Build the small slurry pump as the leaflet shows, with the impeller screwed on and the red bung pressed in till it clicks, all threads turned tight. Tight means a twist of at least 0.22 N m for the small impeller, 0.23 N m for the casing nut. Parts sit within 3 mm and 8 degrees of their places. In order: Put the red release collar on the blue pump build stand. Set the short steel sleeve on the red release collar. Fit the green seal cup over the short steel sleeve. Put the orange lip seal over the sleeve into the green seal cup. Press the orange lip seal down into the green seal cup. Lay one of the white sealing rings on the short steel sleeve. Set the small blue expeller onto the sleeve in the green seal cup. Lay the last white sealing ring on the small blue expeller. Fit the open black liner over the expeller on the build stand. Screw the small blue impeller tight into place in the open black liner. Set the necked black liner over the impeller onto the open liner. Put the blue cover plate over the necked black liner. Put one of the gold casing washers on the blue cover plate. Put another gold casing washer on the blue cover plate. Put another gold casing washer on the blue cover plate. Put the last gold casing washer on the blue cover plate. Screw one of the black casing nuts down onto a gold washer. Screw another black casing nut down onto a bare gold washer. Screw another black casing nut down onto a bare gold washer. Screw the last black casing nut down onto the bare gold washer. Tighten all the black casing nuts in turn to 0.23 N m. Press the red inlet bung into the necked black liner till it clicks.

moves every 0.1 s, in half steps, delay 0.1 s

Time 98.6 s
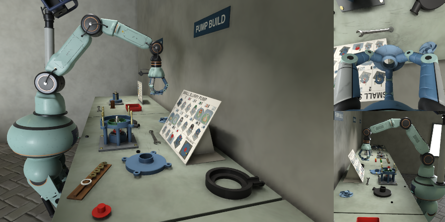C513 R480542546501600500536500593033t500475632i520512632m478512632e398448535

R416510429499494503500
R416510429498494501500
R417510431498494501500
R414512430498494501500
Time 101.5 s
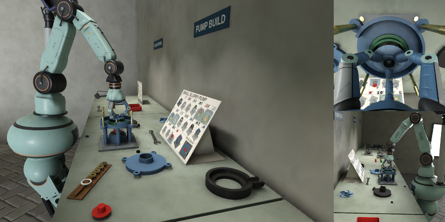C513 R435568509500600500524500597032t500475632i520512632m479512632e380438522

R500508500
R500510500m512493493
R500510500
R500510500
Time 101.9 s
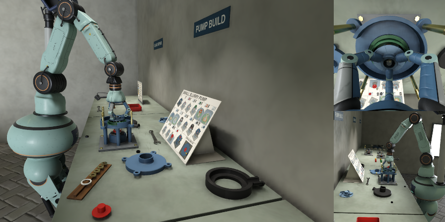C513 R435570509500600500524500597032t500475632i520512632m479512632e382439522

R500510500
R500510500
R500508500
R500506500
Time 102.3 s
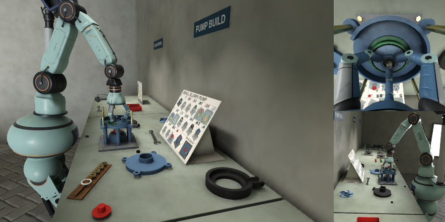C513 R435572509500600500524500597032t500475632i520512632m479512632e384440522

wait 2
R500500500
hold
Rt500504498i494497497m507497497
Rt500499500i499500500m501500500
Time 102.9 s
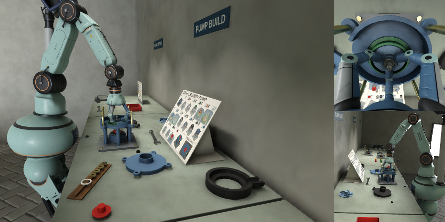C513 R435573509500600500524500597033t500475632i520512632m478512632e384440522

Rt500498500i502501500m498501500
Rt500496500i503502500m497502500
Rt500496500i503502499m497502499
hold
